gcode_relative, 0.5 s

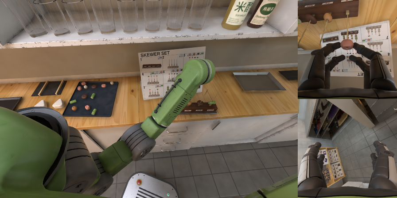R 215 -616 100, -44 -61 -66, -1 74 -67, 126, tips 18 -74 147, 18 74 147, -18 74 147, -18 -74 147. L 576 12 204, 56 13 -82, -23 97 0, 26, tips 18 19 147, 18 -23 147, -18 -13 145, -18 13 144. Base. Head 19 52. Camera 103 23 662, 58 21 -79, 33 -94 0

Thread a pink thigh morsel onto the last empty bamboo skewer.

T2 G91 G1 X-2.3 Y-0.6 Z-77.0 A0.0 B0.0 C0.0 S11.0
